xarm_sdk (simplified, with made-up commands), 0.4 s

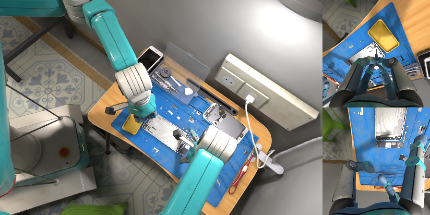R 640 -271 80, 0 0 -100, 99 -14 0, 16, tips 0 -15 111, 93 0 111, 0 14 111, -95 0 110. L 529 -91 97, 10 -6 -99, -73 68 -11, 4, tips 0 9 123, 9 0 123, 0 -9 123, -10 0 124. Base. Camera 474 -329 785, 15 33 -93, 95 -30 5
right.set_servo_cartesian([640.4, -271.3, 80.3, -179.8, -0.2, 81.8])
right.set_gripper_position(105)
right.move_thumb(0.0, -14.6, 111.3)
right.move_index(93.0, 0.0, 111.4)
right.move_middle(0.0, 14.5, 110.8)
right.move_ring(-95.1, 0.0, 109.6)
left.set_servo_cartesian([529.5, -91.3, 96.6, -173.6, 1.3, -132.8])
left.set_gripper_position(26)
left.move_thumb(0.0, 8.7, 122.7)
left.move_index(8.6, 0.0, 123.2)
left.move_middle(0.0, -8.5, 123.3)
left.move_ring(-9.7, 0.0, 123.6)
base.move(0.0, 0.0, 0.0)

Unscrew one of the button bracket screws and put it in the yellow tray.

right.set_gripper_position(106)
right.move_index(96.1, 0.0, 107.7)
right.move_middle(0.0, 14.7, 111.0)
right.move_ring(-96.5, 0.0, 108.3)
left.set_servo_cartesian([529.5, -91.8, 93.0, -173.6, 1.3, -132.8])
left.set_gripper_position(0)
left.move_thumb(0.0, 1.3, 119.5)
left.move_index(-5.5, 3.0, 115.2)
left.move_middle(2.0, 3.5, 116.2)
left.move_ring(4.3, 3.0, 115.6)
